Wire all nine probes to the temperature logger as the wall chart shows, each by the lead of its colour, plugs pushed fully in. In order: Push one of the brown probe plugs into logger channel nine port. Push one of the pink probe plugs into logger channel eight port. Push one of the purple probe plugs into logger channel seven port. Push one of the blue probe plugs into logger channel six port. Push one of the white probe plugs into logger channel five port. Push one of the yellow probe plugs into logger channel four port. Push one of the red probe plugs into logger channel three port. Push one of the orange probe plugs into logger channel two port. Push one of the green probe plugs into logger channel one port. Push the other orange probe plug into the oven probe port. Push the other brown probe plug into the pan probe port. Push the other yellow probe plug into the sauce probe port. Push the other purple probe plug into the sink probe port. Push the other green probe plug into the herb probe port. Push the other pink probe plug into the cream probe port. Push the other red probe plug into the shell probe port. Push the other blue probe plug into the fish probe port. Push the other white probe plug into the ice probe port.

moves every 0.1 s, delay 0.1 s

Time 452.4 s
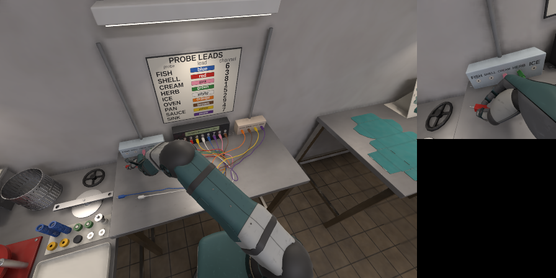C549 R395690369419557490505525597001t516535624i516558625m507545562e482588310 E500548

R502495501488510506500
R503495501488511506500
R503496500488511506500
R502497500488511506500
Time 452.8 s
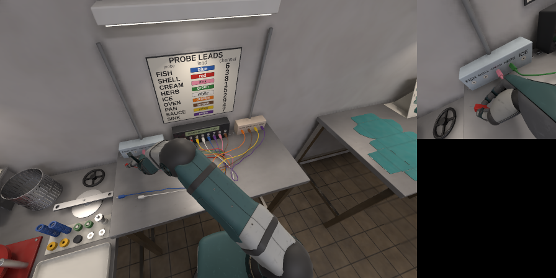C549 R396688370412547494517544588001t516535624i516558625m507545562e483586310 E500548

R502497501488511506500
R503497501489511506500
R503498501489512506500
R503499501488512506500
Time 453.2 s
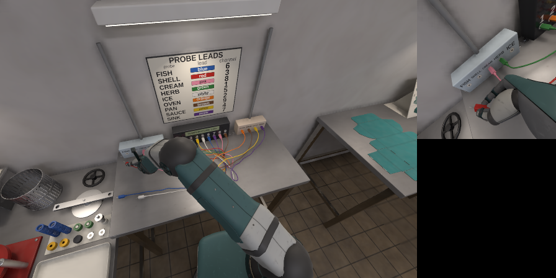C549 R397686370408538501526561575001t516535624i516558625m507545562e484584309 E500548

R504500501488512505500
R504501501489512505500
R504501502489512505500
R504502502489512505500
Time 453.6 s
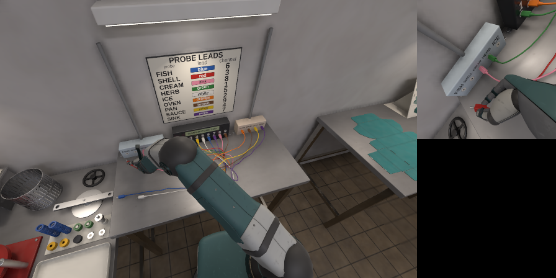C549 R398686371406532512533575557001t516535624i516558625m507545562e484583309 E500548

R504503501489512505500
R504504501489513505500
R503504501489513505500
R503504501489513505500
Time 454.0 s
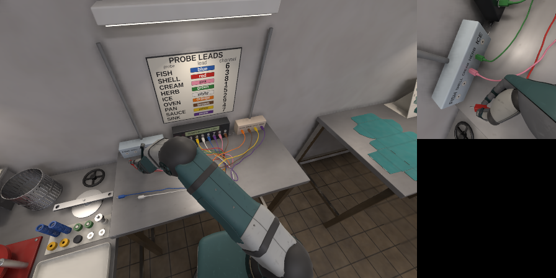C549 R400687372407527525535586536001t516535624i516558625m507545562e484583309 E500548

R502504501489513505500
R502505502490513505500
R500506504491512504500
R499506508491511504500
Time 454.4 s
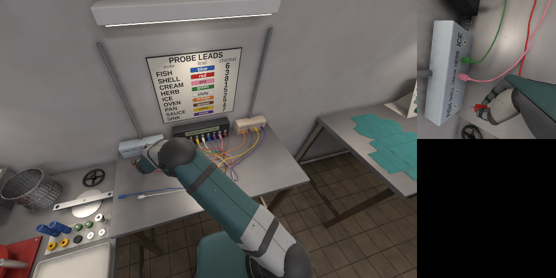C549 R401689373411526539533593515001t516535624i516558625m507545562e483584308 E500548

R496506516494509503500
R495507522497506501500
R495505520499504500500
R496503515
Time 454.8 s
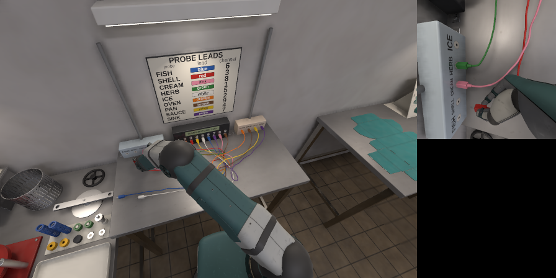C549 R399692380416526548531595501001t516535624i516558625m507545562e482590311 E500548

R498501508500501500500
hold
hold
hold
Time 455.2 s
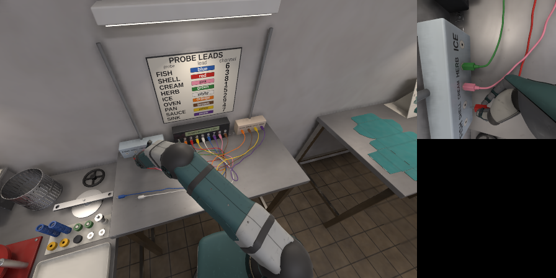C549 R398693384417527550531595500001t516535624i516558625m507545562e482594312 E500548

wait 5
R500500501500501501500
R500500502499502502500
R500500502499503503500
R499500502499504503500
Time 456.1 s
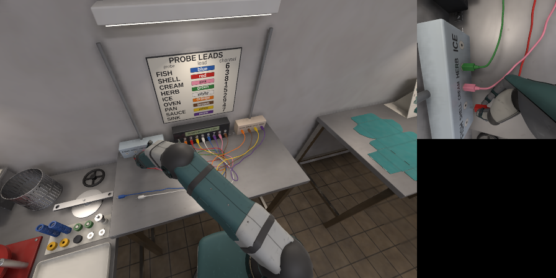C549 R398693384418526551529596499001t516535624i516558625m507545562e482594312 E500548

R499501502499503503500
R499500502499503502500
R499500503
R499499505
